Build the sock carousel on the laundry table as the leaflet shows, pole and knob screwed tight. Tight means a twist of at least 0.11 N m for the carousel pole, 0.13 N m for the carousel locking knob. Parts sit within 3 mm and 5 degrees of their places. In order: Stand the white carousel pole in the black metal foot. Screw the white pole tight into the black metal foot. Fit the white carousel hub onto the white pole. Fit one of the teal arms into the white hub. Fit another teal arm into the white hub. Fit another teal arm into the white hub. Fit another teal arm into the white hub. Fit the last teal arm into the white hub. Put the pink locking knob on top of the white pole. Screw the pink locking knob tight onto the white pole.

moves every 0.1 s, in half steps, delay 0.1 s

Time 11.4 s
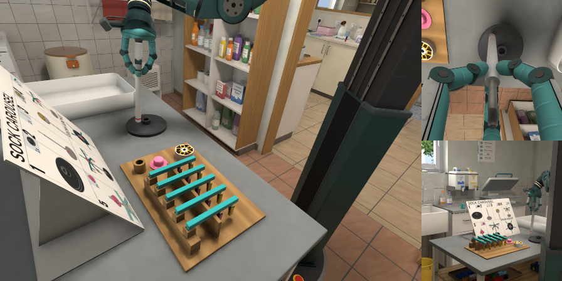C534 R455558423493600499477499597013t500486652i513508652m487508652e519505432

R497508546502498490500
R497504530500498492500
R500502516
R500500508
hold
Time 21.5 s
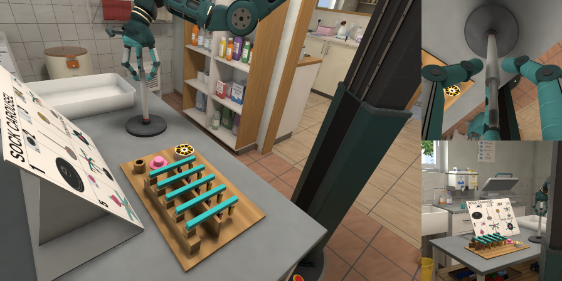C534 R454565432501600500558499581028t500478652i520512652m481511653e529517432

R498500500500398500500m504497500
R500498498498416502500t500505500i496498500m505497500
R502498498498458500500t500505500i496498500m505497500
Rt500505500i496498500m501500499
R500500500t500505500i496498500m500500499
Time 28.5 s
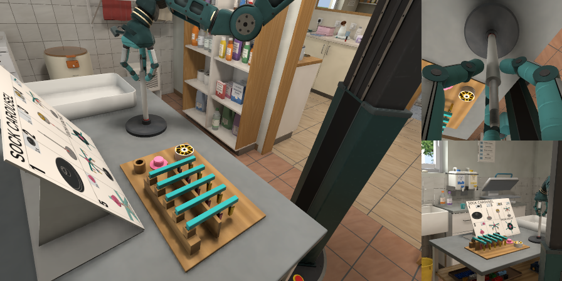C534 R454566432501600501576499565026t500479652i518511652m482511652e532520430

R498498500500396500500t500504500i497498500m503499500
R500500500500398500500i496497500
R500500498498410500500t500504500m503498500
R500498498498448500500t500504500i496497500m503498500
Rt500504500i495497500m503498500
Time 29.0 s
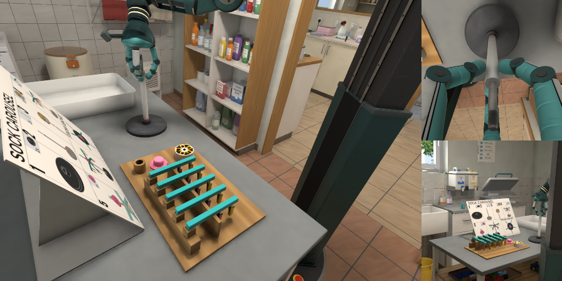C534 R454565432501600500495500600018t500483652i515509653m484509652e517501436

Rt500504500m499500500
Rt500504500i500500499
Rt500503499i494497497m505497498
Rt500507496i488493493m512493495
R502502502
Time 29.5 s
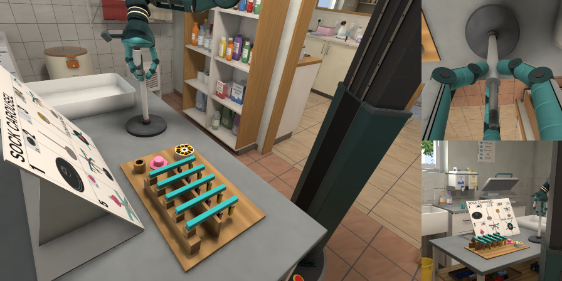C534 R454565432501600500495500600014t500487652i513508653m485508652e517501436

Rt500508496i486492493m512493494
Rt500508496
Rt500510495i485491492m513493493
Rt500511494i484490490m515492492
Rt500512493i482489488m517491490
R500502502500532500500
R500502504500574500500i482489489
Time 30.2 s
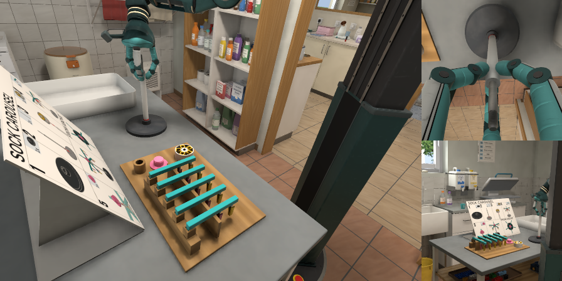C534 R454566432501600500504500600012t500487651i512507652m486508652e519504435

R500502504500598500500i483490490
R500502502500604500500
R502502502500606502500
R502502502502606502500
R502502502502606500500
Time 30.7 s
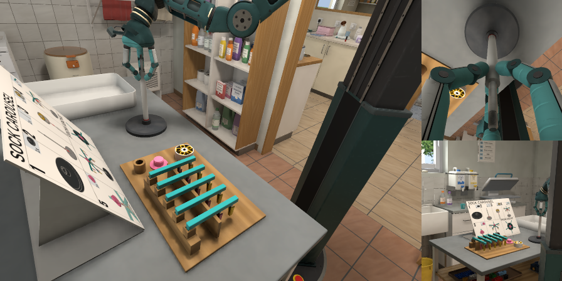C534 R454566433501600500584499554012t500487651i512507652m486508652e532520430

R502502500500604500500t500511495i484490491m515492492
R502502500500574502500t500505498i493495497m507496497
Rt500499500i499500500m500500501
Ri501500500m499500500
R500502500500498498500t500499499i501501499m499501499
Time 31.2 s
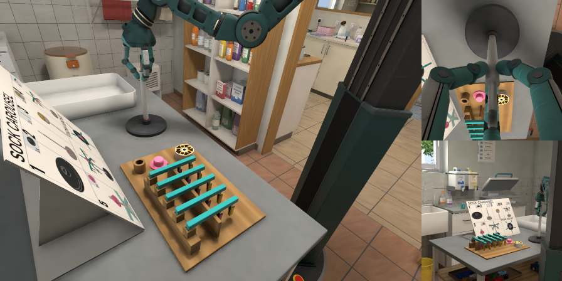C534 R454566433500600500600500505015t500485652i514508653m485509653e535523426

R500502500500468498500t500498499i502501499m498501499
R500502500500426500500t500496500i503502500m497502500
R500500500500402502500t500494500i505503500m496502500
R500498500500398502500t500495501m498501500
R498498500500398500500m499501500
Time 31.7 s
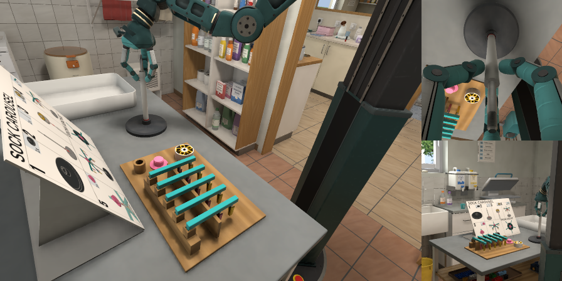C534 R454566433501600500582499557024t500480652i517510652m482511652e533521430

R498498500498396500500i500500501m500500501
R498498502498396500500t500504500i496498500m503498500
R498500500500398500500m503498500
R500498498498428500500t500504500i495497500m504498500
R500498498498470500500t500504500i496498500m504498500
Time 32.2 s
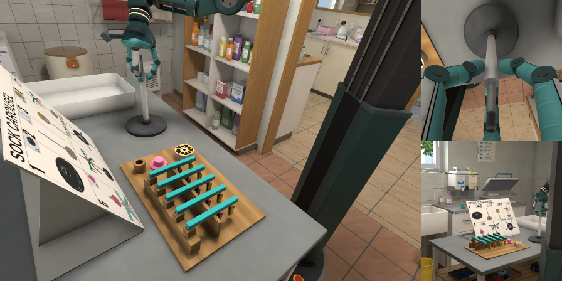C534 R454566432501600500497500600019t500482652i515509652m484509652e517502436

R500500502500522500500t500504500i496498500m504498500
R500500502502568500500t500504500i495497500m499500500
R502502500502592500500t500501499i497498498m503498498
R502502500500600500500t500507496i491495494m510494494
R500502500500604500500t500512494i485491490m517490491
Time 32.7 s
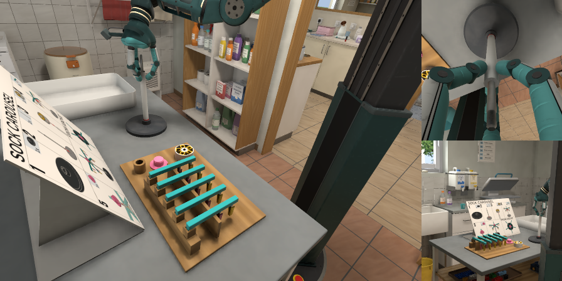C534 R454566433501600500553499585014t500485652i513507652m486508652e527515433

R500500500500606502500t500514493i482490489m517490490
R500500500502606502500
R500500498502604500500
R500500498500580500500t500506497i491495496m508495496
R500500500500538502500t500499500i500500501m500500501
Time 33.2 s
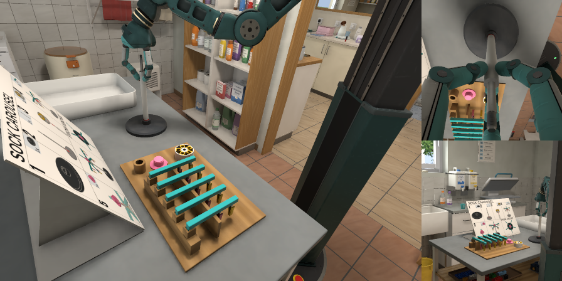C534 R454566433501600500600499508013t500485652i512507652m487508652e535523426

Ri501500500m499500500
R500500500500498500500t500498500i501501499m499501499
R500502500500474498500t500498500i501501499m499501499
R500502500500434498500t500498500i502501500m498501500
R500500498500406500500t500497500i503502500m497502500
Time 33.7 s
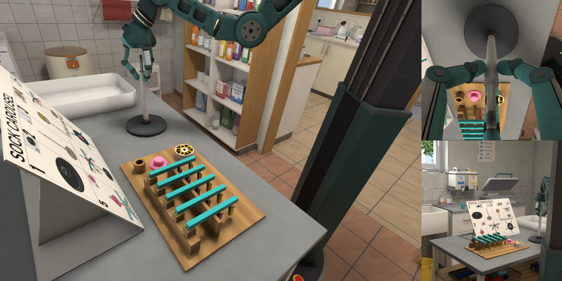C534 R454566433501600500596499528019t500482652i515508652m484509652e534522428

R498498500500398500500m498501500
R498498502498396500500t500498500i503502500m498501500
R500500502498396500500t500498500
R500500500498398500500t500504500i496498500m503498500
R498500498500398500500i496498500
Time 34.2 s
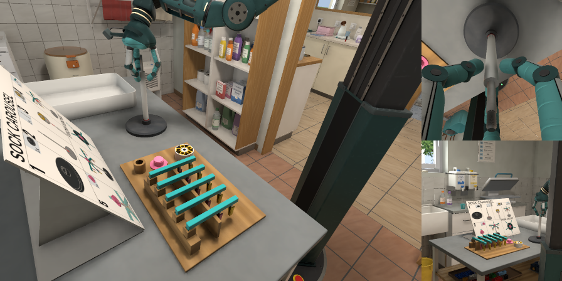C534 R454566433501600500531499595024t500480652i517510652m482510652e523510435

R498498498500420502500i496498500
R500498498498460500500t500504500i496498500m503498500
R502500500500510500500t500504500i496498500m499501500
R500500502500560500500t500504501i499500500
R500502502500590500500t500503499i495497497m505497498
